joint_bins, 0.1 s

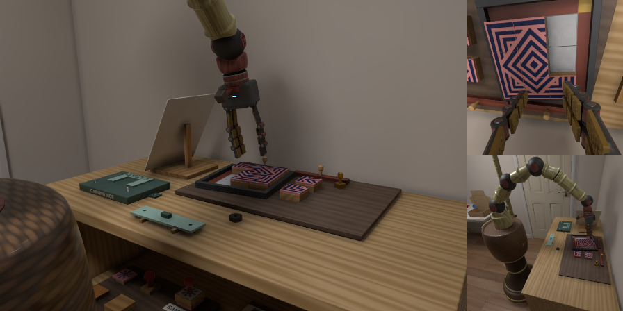R joints -17 41 19 71 -12 39 11, 765 185 91, 20 -8 -98, -23 96 -12, 57. Torso joints 281. Base. Camera 14 -480 319, 70 68 -24, 69 -72 -1

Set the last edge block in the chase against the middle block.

135 126 128 130 135 127 117 118 128 128 128 128
